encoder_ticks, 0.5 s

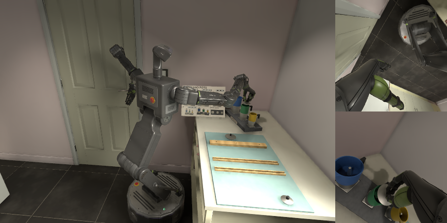R joints 79 37 -56 60 42 -81 44, 675 -376 200, 0 1 -100, 87 -49 0, 5, tips 14 36 124, 23 57 125, 5 55 124, -10 43 56, -22 42 50. L joints 16 134 -61 138 116 -70 31, 24 380 161, -88 -37 -30, -21 -25 94, 96, tips 15 12 123, 21 -106 124, 4 -106 125, -13 -107 122, -28 -104 102. Torso joints 457. Base. Camera -856 -976 785, 64 64 -42, 71 -70 2
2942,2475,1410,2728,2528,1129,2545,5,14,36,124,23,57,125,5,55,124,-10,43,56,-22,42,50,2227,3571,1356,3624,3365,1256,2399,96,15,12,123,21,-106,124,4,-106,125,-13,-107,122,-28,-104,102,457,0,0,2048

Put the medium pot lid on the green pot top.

2921,2469,1408,2727,2519,1147,2556,0,16,47,120,22,48,122,5,52,123,-10,42,56,-21,41,51,2227,3571,1357,3624,3365,1256,2399,96,15,12,123,21,-106,124,4,-106,125,-13,-107,122,-28,-104,102,457,0,0,2048
